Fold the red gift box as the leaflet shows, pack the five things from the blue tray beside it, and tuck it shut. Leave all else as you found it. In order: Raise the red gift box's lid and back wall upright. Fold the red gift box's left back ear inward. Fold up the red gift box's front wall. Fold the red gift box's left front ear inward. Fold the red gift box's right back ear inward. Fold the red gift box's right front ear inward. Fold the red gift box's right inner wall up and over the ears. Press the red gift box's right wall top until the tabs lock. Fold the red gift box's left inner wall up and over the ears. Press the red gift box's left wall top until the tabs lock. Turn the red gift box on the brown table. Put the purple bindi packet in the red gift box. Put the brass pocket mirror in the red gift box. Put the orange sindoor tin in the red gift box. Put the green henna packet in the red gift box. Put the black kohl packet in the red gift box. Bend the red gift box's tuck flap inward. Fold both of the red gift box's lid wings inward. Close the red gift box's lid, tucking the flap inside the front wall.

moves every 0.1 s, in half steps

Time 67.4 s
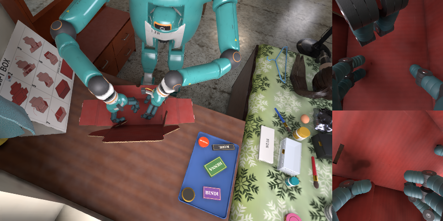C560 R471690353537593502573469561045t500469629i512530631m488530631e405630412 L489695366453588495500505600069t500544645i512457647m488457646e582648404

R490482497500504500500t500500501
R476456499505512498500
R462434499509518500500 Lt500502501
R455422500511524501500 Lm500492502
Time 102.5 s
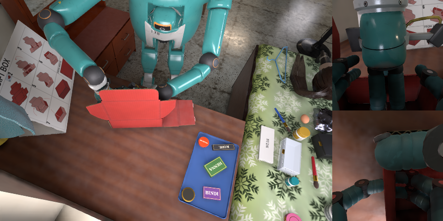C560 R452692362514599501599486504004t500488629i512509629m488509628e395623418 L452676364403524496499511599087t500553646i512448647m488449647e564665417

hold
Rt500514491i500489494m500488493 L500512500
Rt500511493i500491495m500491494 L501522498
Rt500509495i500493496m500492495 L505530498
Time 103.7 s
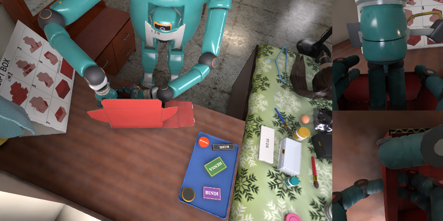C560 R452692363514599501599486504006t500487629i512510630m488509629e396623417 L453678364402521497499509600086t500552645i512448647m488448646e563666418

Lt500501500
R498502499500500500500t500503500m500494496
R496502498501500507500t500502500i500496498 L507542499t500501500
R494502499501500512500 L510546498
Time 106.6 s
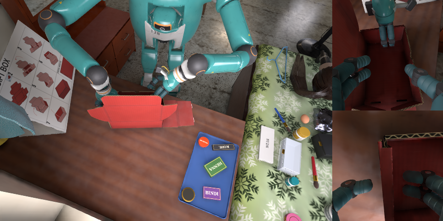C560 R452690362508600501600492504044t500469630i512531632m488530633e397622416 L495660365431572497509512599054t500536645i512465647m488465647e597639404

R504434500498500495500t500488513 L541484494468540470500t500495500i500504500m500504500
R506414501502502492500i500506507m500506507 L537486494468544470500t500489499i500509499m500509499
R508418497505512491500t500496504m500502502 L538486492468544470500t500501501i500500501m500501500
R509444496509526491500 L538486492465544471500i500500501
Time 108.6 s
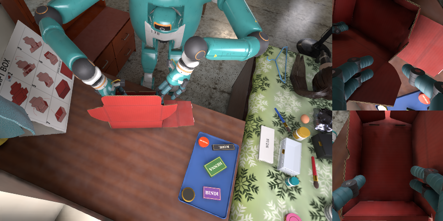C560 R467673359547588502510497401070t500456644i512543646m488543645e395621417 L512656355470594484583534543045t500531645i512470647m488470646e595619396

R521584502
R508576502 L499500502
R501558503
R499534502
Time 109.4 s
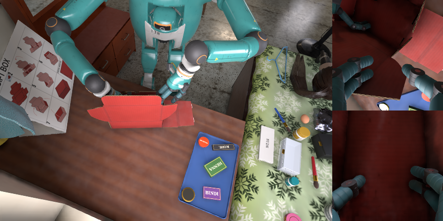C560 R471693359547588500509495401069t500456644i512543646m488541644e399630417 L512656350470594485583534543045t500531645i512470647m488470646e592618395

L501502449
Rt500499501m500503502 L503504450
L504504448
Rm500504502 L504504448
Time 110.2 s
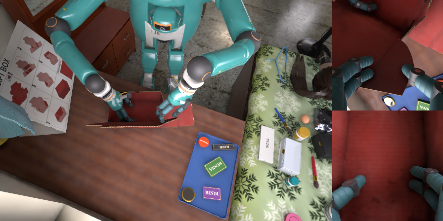C560 R471693359547588500509495401069t500457644i512543646m488541645e399630417 L513657336469594484584534543045t500531645i512470647m488469647e586617393

L517512567
Rm500506502 L524516589
Rm500507502 L529526598
L532536595
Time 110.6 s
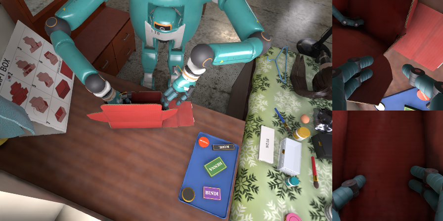C560 R471693359547588500509495401069t500457644i512543646m488541645e399630417 L519660354470594483583534543045t500531645i512470647m488468647e600621399

Rt500498501 L531536581m500501499
Rm500508502 L525528562
Rt500497501 L515518537m500501500
Rt500497500m500508502 L504508513
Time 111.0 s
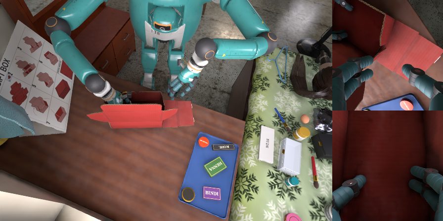C560 R471692359547588500509495401068t500457645i512543646m488541645e399630417 L524666367470594484583534543045t500531645i512470647m488469646e609625405

Rm500509502
Rt500496500
hold
Rm500510502
hold
Rm500511501 L500500496
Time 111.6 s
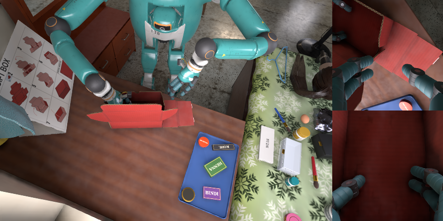C560 R471692359547588499509494401069t500456644i512543646m488541645e399630417 L524666368470594484583534543045t500531645i512470647m488470647e609625405

Rt500497500
Rm500512501
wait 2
Rm500512501 Lt500501501i500499500m500499500
Lt500509503i500491502m500491502
Rt500498500m500513501 Lt500522504i500477503m500478503
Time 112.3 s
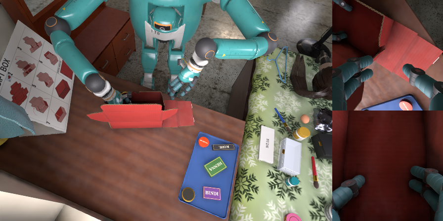C560 R471692359547588499509494401070t500455644i512543646m488542645e399630417 L524666368470594484583534543050t500534647i512467648m488467647e609625405

Lt500533501i500466501m500465501
Lt500534497i500468498m500466498
Lt500523496i500478496
Rm500513501 Lt500511497m500490497
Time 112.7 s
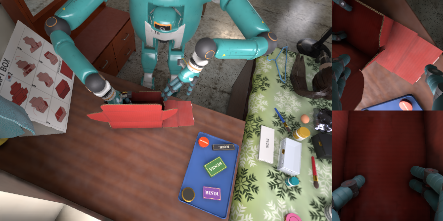C560 R471692359547588499509494401070t500455644i512543646m488542645e399630417 L524666368470594484583534543125t500572647i512430648m488429648e609625405

hold
Rm500514500
Rt500498500 Lt500494500i500505500m500505500
R497522501 L502506496500502500500t500488500i500512500m500512500
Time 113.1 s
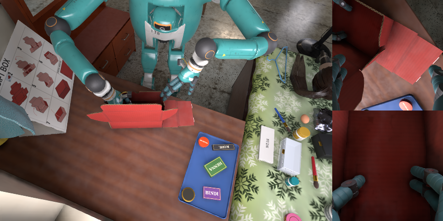C560 R471693359547588500509495401071t500456644i512543646m488544645e399630417 L524666368470594484583534543126t500573646i512428647m488428647e609625405

R497524501t500498500 L506510496501506498500t500489500i500511500m500512500
L512516495501512494500t500491499i500510499m500511499
Rt500499500 L515522492503516490500t500493500i500511500m500511500
Rm500511501 L520528492504520488500t500494500i500511500m500511500
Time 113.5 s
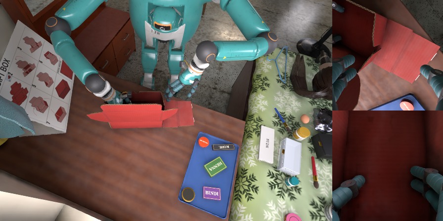C560 R471693359547588500509495401071t500456644i512543646m488545645e399630417 L526669367472595487588530537099t500560646i512443647m488444647e610625405

L522532493504524488500t500494500i500512500m500512500
Rt500499501 L522532491504524488500t500493500i500511497m500512497
Rm500510502 L522534491504524488500t500493499i500512492m500512491
Rt500500501 L522532491504524488500t500492500i500513486m500513485
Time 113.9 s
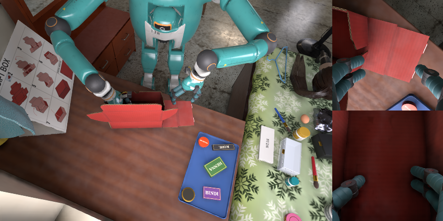C560 R471693359547588500509495401071t500456644i512543646m488545645e399630417 L532676366479598494595522521075t500552646i512459643m488460643e609626405

L523534494504522488500t500491497i500511487m500510487
Rm500510502 L521534495502518492500t500491493i500503493m500503493
L521538495501514494500t500491490i500502497m500502498
Rm500509501 L521540495500508496500t500489487
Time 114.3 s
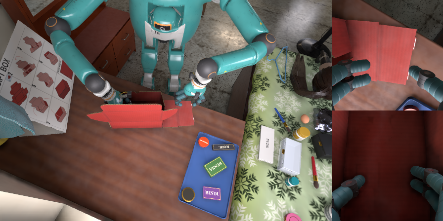C560 R471692359547588500509494401071t500456644i512543646m488544645e399630417 L536683366485599499599515507054t500540639i512468631m488469631e609627405

L518540496500504496500t500490496i500502499m500504499e506506505
Rt500501500 L513536497t500504504i500501500m500501500
L508530497500500500500t500502501m500499500
Rm500508501 L505524498t500498495m500499500
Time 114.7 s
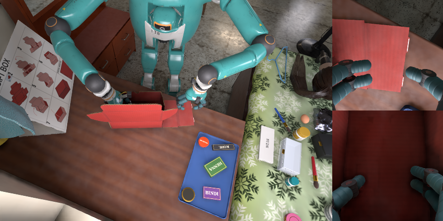C560 R471692359547588500509494401071t500456644i512543646m488544645e399630417 L540691366486599499599514505049t500536636i512470631m488470631e610629406

L504520497t500491495i500506498m500505498
L499516497t500498497i500500499m500499500
L499516497i500499500
Rm500507501 L499516497t500502498i500497501m500497501
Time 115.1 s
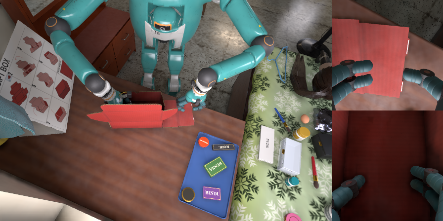C560 R471692359547588500509494401071t500456644i512543646m488544645e399630417 L540694366486599499599514505043t500531631i512471630m488471630e610631407

Rt500502500 L499514497
L499512497
Rm500506501 L500512496
hold
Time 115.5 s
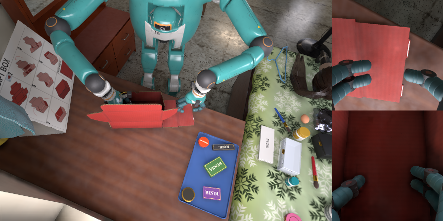C560 R471693359547588500509495401071t500456644i512543646m488544645e399630417 L540696366486599499599514505045t500532629i512470631m488470631e610632407

L499506497
hold
Rm500505502
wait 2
Rt500503501m500505502 L501502498
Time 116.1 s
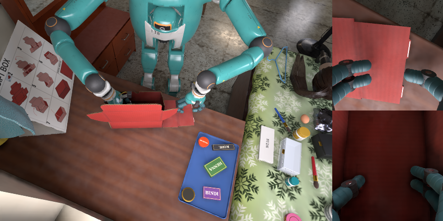C560 R471693359547588500509494401071t500455644i512543646m488544645e399630417 L540697366486599499599514505045t500532629i512470631m488470631e610632407

L505502496
Rm500504502 L505504494
Rt500503500 L505506494
Rm500504501 L507506495
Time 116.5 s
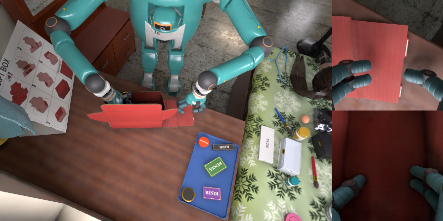C560 R471692359547588500509495401071t500456645i512543646m488544646e399630417 L541698365486599499599514505045t500532629i512470631m488470631e610632408

L508504493
L505506494
Rm500503501 L503510495
L502512496
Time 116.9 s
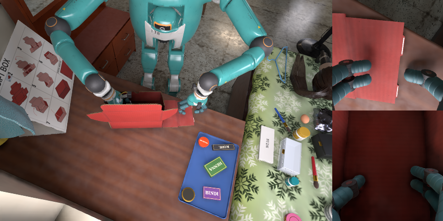C560 R471692359547588500509495401071t500456644i512543646m488544645e399630417 L542699364486599499599514505045t500532629i512470631m488470631e611633408

L499510497
Rt500504500 L498512499
R499502497500500500500 L499502497t500500501
Rm500502502
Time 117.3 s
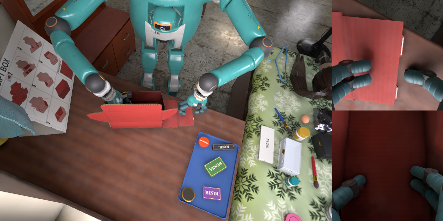C560 R471692359547588500510494401070t500457644i512543646m488545646e398630417 L542700364486599499599514505044t500531628i512470631m488470631e610633408

hold
Rt500501500m500500501
Rt500498500m500500499 Lt500501501
Rt500497500
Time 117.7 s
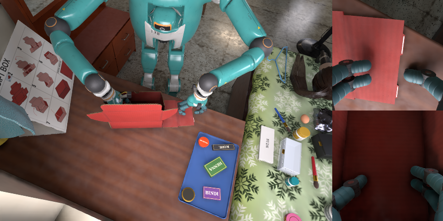C560 R471692358547588499509494401069t500458644i512543646m488545646e398630417 L542699364486599499599514505044t500531629i512470631m488470631e610633408

R502508501m500499499 L499502502t500501501
R499516502504500500500t500498500 L495504504
R498524504506500501500t500498500m500499500 L492504507502498501500
R497526505t500498500m500499500 L489504504
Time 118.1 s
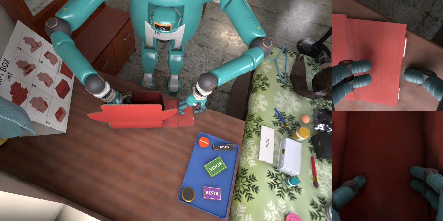C560 R471693358548588500509495401070t500457644i512543646m488544644e399631417 L541699365486599499599514506045t500532630i512470631m488470631e610633408

Rm500498501 L487506498
L487504498
R497524505 L487504498
Rt500498501
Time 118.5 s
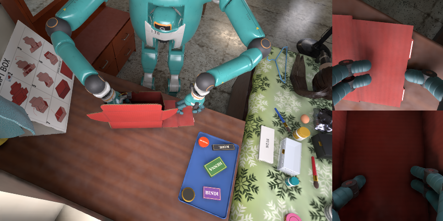C560 R471693358548588500509495401070t500457644i512543646m488544644e399631417 L539699365486599500599514506046t500533630i512470631m488470631e609633407

Rm500497502 L495502497t500499501
Rt500497501 L495494497
L492482498
Rm500497502 L487468498499500506500t500497500
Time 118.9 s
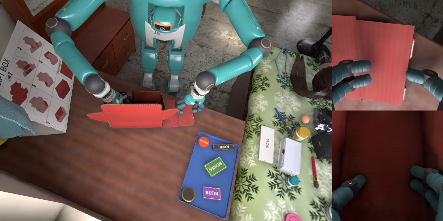C560 R471693358548588500509495401070t500456644i512543646m488544645e399631417 L539697365486599500599514506048t500535631i512470631m488470631e608633407

Rm500497502 L481460497499500511500t500496499
L471456496499500515500
L460454495499502520500t500493497
Rt500498500 L453458496499502520500t500490497
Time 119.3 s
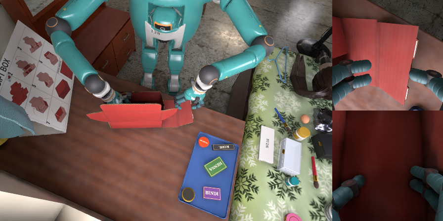C560 R471692358547588500509495401071t500456644i512543646m488543645e399631417 L534687365476597499597524506052t500539631i512470631m488470631e610631407

R501526507506498501500 L457472496498500517500t500488496
L488502496500500509500t500487497
L525530499500500500500t500489499
L545536500499500497500
